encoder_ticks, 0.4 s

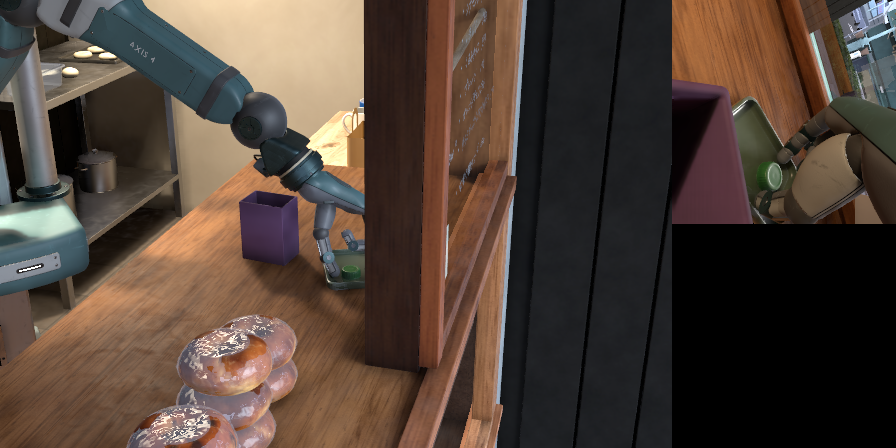R joints -49 31 93 16 -30, 489 485 19, 31 -10 -95, 31 95 0, 20, tips 15 23 124, 15 72 125, 7 43 74. Torso joints 840. Camera 1442 -37 544, -82 43 -39, 47 88 -2
1493,2397,3105,2224,1710,20,15,23,124,15,72,125,7,43,74,840

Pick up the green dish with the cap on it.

1485,2382,3091,2254,1716,21,15,22,124,15,72,125,7,43,75,840
